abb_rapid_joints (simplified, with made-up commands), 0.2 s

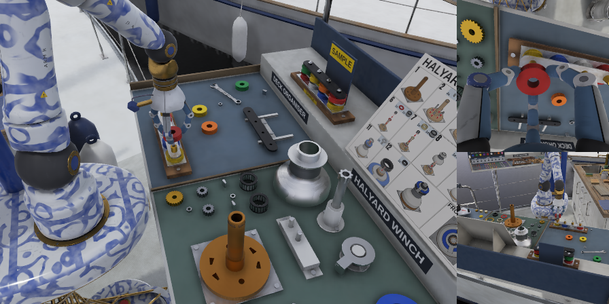R joints -62 9 -33 130 7 43 -43, 340 169 974, 0 0 -100, 40 92 0, 45, tips 0 -30 147, 27 15 146, -27 16 146. Torso joints 551. Base. Camera 182 -595 1577, 30 69 -66, 92 -39 1
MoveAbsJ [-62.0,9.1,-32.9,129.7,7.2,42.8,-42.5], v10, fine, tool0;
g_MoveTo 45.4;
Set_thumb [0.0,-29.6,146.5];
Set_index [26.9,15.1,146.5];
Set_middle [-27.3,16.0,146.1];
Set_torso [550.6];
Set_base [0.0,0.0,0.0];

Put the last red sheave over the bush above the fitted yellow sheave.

MoveAbsJ [-61.3,10.8,-32.4,130.1,8.5,41.5,-43.7], v40, fine, tool0;
g_MoveTo 30.9;
Set_thumb [0.0,-18.5,142.9];
Set_index [12.6,6.9,141.0];
Set_middle [-13.2,7.6,140.8];
Set_base [0.0,0.1,0.0];
